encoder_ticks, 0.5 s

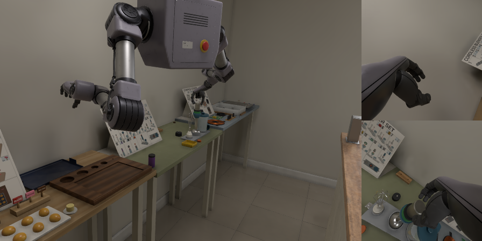R joints 24 50 55 73 -64 -52, 494 -643 1029, 0 0 -100, 94 33 0, 44, tips 15 17 124, 23 76 125, 5 77 126, -11 40 65, -27 38 59. L joints -40 17 139 0 -19 5, 370 281 1144, 67 -2 -74, -72 22 -66, 40, tips 15 -19 124, 23 -74 125, 5 -75 125, -13 -75 122, -34 -75 109. Torso joints 648. Base. Camera -819 724 1393, 71 -66 -26, -67 -74 6
2317,2616,2671,2878,1319,1453,44,15,17,124,23,76,125,5,77,126,-11,40,65,-27,38,59,1592,2244,3627,2049,1830,2110,40,15,-19,124,23,-74,125,5,-75,125,-13,-75,122,-34,-75,109,648,0,0,2048

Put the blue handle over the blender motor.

2298,2640,2719,2890,1307,1491,62,15,9,124,24,86,125,5,84,125,-11,40,66,-27,38,59,1592,2244,3628,2049,1830,2110,40,15,-19,124,23,-74,125,5,-74,125,-14,-75,122,-34,-75,110,648,0,0,2048
